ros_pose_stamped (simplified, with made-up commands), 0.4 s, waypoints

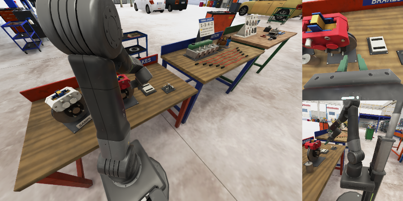R 452 -299 229, 66 -3 -75, -5 -100 -1, 29. Base. Head -36 47. Camera -104 -48 713, 56 -40 -73, -58 -81 0
pose: {position: {x: 0.4524, y: -0.2989, z: 0.2290}, orientation: {x: 0.936, y: -0.023, z: 0.351, w: 0.005}}
gripper: {position: 0.0290}
base: {forward: 0.0000, left: 0.0000, turn_left: 0.000}
head: {pan: -0.620, tilt: 0.819}

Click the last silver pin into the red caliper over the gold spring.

pose: {position: {x: 0.4357, y: -0.4394, z: 0.1794}, orientation: {x: 0.936, y: -0.023, z: 0.351, w: 0.007}}
head: {pan: -0.618, tilt: 0.819}
